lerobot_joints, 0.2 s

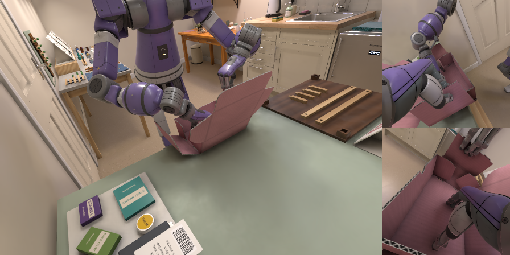R joints 58 27 -56 86 73 -62 -52, 442 -17 796, 1 2 -100, 2 100 2, 93, tips 15 -7 124, 21 101 126, 4 101 125, -13 102 122. L joints 37 36 -15 117 73 -90 -44, 383 137 918, 0 -3 -100, -13 99 -3, 0, tips 16 -32 123, 21 -45 124, 3 -45 124, -13 -47 122. Torso joints 469. Base. Camera 1016 -284 1261, -78 29 -56, 43 89 -14
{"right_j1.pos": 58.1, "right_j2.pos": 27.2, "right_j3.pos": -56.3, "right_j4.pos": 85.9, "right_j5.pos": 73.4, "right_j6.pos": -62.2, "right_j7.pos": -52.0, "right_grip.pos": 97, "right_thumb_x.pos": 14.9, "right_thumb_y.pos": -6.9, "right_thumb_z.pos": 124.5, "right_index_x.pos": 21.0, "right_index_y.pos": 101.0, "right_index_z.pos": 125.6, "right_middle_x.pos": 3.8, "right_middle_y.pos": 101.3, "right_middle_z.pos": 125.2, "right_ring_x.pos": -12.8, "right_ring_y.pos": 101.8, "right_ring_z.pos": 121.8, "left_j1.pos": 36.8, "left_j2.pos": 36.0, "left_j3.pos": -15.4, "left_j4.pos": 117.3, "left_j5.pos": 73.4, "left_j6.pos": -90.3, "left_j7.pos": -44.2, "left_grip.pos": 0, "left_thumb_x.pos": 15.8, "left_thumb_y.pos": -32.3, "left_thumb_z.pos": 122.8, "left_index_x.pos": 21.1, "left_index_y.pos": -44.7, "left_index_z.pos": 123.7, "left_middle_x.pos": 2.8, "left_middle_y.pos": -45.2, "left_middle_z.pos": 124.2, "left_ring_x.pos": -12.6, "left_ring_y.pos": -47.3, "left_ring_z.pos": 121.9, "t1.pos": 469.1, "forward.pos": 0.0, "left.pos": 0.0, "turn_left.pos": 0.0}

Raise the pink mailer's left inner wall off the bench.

{"right_j1.pos": 58.2, "right_j2.pos": 26.6, "right_j3.pos": -56.9, "right_j4.pos": 84.5, "right_j5.pos": 72.5, "right_j6.pos": -62.4, "right_j7.pos": -51.7, "right_grip.pos": 81, "right_thumb_x.pos": 17.5, "right_thumb_y.pos": -1.7, "right_thumb_z.pos": 126.2, "right_index_x.pos": 21.1, "right_index_y.pos": 101.1, "right_index_z.pos": 125.6, "right_middle_x.pos": 2.0, "right_middle_y.pos": 101.0, "right_middle_z.pos": 126.4, "right_ring_x.pos": -12.7, "right_ring_y.pos": 101.0, "right_ring_z.pos": 121.4, "left_j1.pos": 40.1, "left_j2.pos": 33.8, "left_j3.pos": -23.0, "left_j4.pos": 116.4, "left_j5.pos": 64.9, "left_j6.pos": -92.1, "left_j7.pos": -40.6, "left_grip.pos": 0, "left_thumb_x.pos": 17.9, "left_thumb_y.pos": -58.4, "left_thumb_z.pos": 112.3, "left_index_x.pos": 18.1, "left_index_y.pos": -28.7, "left_index_z.pos": 115.0, "left_middle_x.pos": 4.7, "left_middle_y.pos": -38.5, "left_middle_z.pos": 120.3, "left_ring_x.pos": -12.1, "left_ring_y.pos": -45.1, "left_ring_z.pos": 120.8, "t1.pos": 468.2, "forward.pos": -0.1, "left.pos": 0.0, "turn_left.pos": 0.0}
